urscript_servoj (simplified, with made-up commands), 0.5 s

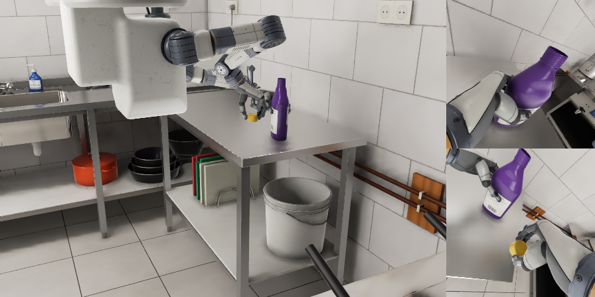R joints 100 6 -118 114 -124 83 -50, 389 17 715, 0 0 -100, 97 -23 0, 32, tips 15 22 124, 24 69 125, 6 70 125, -10 43 55, -22 42 50. L joints 47 36 -54 56 126 -44 -12, 562 104 697, -13 -85 -51, -99 14 1, 53, tips 15 -14 125, 20 -82 125, 3 -83 125, -13 -84 121, -29 -79 110. Torso joints 693. Camera -364 -1350 1130, 40 86 -33, 91 -42 -1
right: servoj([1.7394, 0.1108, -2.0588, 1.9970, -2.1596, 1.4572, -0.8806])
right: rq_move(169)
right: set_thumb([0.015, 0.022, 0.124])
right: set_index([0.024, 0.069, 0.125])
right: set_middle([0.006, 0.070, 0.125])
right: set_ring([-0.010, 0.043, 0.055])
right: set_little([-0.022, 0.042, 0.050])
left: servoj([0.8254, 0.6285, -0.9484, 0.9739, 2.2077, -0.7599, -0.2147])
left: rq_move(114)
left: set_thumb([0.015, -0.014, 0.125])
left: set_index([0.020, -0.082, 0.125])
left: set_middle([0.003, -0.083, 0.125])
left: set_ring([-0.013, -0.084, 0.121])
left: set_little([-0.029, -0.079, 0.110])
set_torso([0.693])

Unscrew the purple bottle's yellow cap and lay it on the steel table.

right: servoj([1.4629, -0.0079, -2.0928, 1.7238, -2.2088, 1.5719, -0.6604])
right: rq_move(210)
right: set_thumb([0.018, 0.039, 0.120])
right: set_index([0.023, 0.061, 0.123])
right: set_middle([0.007, 0.062, 0.122])
right: set_ring([-0.011, 0.044, 0.055])
left: servoj([0.8185, 0.6204, -0.9263, 0.9673, 2.1886, -0.7727, -0.2142])
left: rq_move(153)
left: set_thumb([0.018, -0.058, 0.110])
left: set_index([0.020, -0.056, 0.121])
left: set_middle([0.003, -0.071, 0.123])
left: set_ring([-0.013, -0.079, 0.121])
left: set_little([-0.029, -0.078, 0.110])
